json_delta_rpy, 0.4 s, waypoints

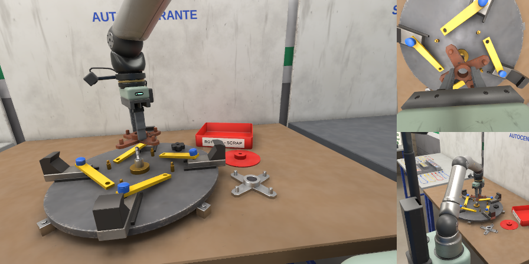R 498 449 140, 0 0 -100, 90 43 0, 39. Camera -4 332 287, 95 -8 -30, -9 -99 -5

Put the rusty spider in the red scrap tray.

{"arm": {"position": {"x": 95.8, "y": -113.8, "z": -15.6}, "rotation": {"roll": 0.3, "pitch": 0.2, "yaw": 23.6}, "grip": 0.00}}
